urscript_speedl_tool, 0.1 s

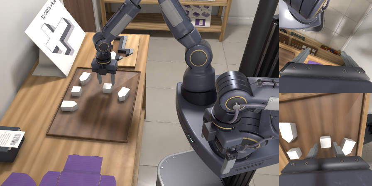R -167 867 988, 0 100 0, 99 0 -16, 51. L 199 634 433, 0 100 0, 26 0 -97, 110. Base. Camera 930, -1 69 72, 100 1 0

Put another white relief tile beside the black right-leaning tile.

speedl(in_tool([0.003, -0.002, 0.027, 0.00, 0.00, 0.00]), a=5) # right
rq_move(136) # right
speedl(in_tool([0.000, 0.000, 0.000, 0.00, 0.00, 0.00]), a=5) # left
rq_move(0) # left
set_base([0.000, 0.000, 0.00])
